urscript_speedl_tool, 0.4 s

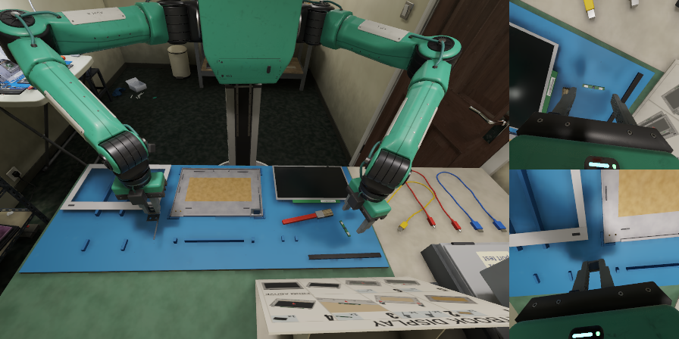R -261 547 360, 0 100 0, 99 0 12, 19. L 316 567 356, 0 100 1, 27 1 -96, 68. Base. Camera 640, 3 72 69, 100 -5 0

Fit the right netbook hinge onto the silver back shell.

speedl(in_tool([0.007, 0.022, 0.000, 0.00, 0.01, -1.30]), a=5) # right
rq_move(254) # right
speedl(in_tool([0.000, 0.000, 0.000, 0.00, 0.00, 0.00]), a=5) # left
rq_move(98) # left
set_base([0.000, 0.000, 0.000])
